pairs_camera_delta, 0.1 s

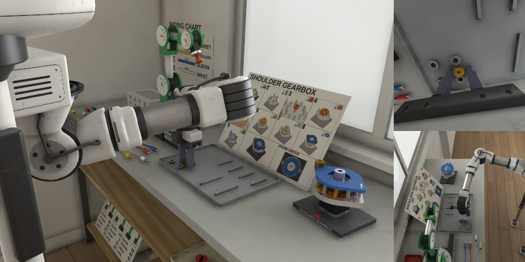R -35 102 1176, -1 93 36, 58 30 -76, 34. Base. Camera 538, 0 -93 -36

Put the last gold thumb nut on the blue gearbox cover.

position x=+0 y=+0 z=+1 rotation rx=+0.0 ry=+0.0 rz=-0.1 grip=-22 | base forward=+0 left=+0 turn_left=+0.0
